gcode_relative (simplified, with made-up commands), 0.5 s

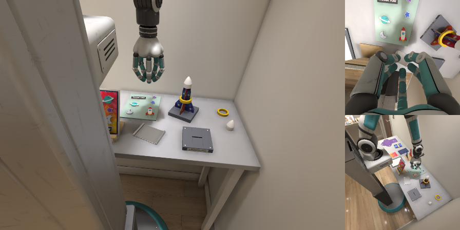R 378 -164 1053, -1 0 -100, -78 -63 1, 25, tips 0 -21 147, 19 -6 147, 12 16 147, -12 17 147, -20 -7 147. Base. Camera -218 -194 1333, 78 -10 -61, -7 -99 7

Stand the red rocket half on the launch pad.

G91 G1 X47.6 Y52.6 Z11.4 A-0.1 B-0.1 C28.6 S25.5
